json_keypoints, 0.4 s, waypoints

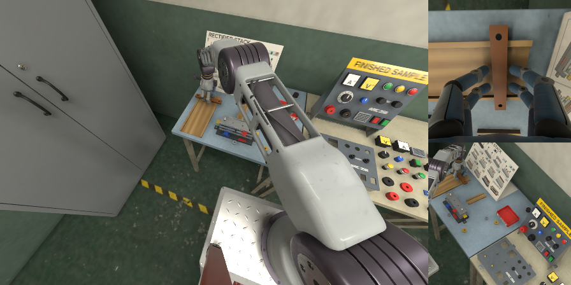R 814 451 847, 0 0 -100, 100 -4 0, 34, tips 18 -25 147, 18 25 147, -18 25 146, -18 -25 146. Camera 187 210 1502, 46 15 -88, 31 -95 0
{"arm": {"points": [813.4, 451.6, 967.2, 786.6, 452.6, 847.1, 840.6, 450.4, 847.3], "thumb": [18.4, -25.0, 146.7], "index": [18.4, 25.0, 146.8], "middle": [-18.4, 24.7, 146.5], "ring": [-18.4, -25.0, 146.3]}}

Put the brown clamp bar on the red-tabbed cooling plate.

{"arm": {"points": [812.6, 451.7, 967.2, 792.1, 452.8, 847.0, 835.0, 450.6, 847.4], "thumb": [18.4, -18.0, 146.7], "index": [18.4, 18.1, 146.8], "middle": [-18.4, 17.7, 146.5], "ring": [-18.4, -19.1, 146.3]}}
